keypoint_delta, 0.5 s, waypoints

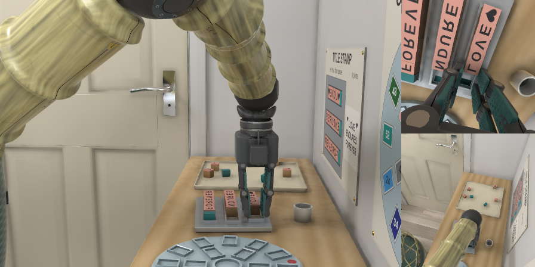R 108 310 870, 0 100 -1, 100 0 0, 25. Camera 1150, 0 18 98, 100 1 0

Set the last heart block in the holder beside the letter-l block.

R500493499493499503505499503
